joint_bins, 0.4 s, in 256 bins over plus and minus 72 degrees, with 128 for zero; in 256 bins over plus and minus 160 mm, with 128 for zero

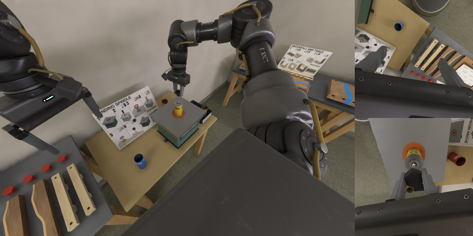R joints 120 46 -126 94 -75 19 -149, 534 -414 370, 0 0 -100, 97 23 0, 31. L joints 151 2 -122 110 -40 48 -132, 404 29 543, 0 0 -100, -42 91 0, 110. Torso joints 810. Base. Camera 110 -50 783, 51 -42 -75, -64 -77 0

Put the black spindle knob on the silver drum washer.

121 129 128 128 133 123 129 35 128 128 128 128 128 128 128 255 128 128 128 128
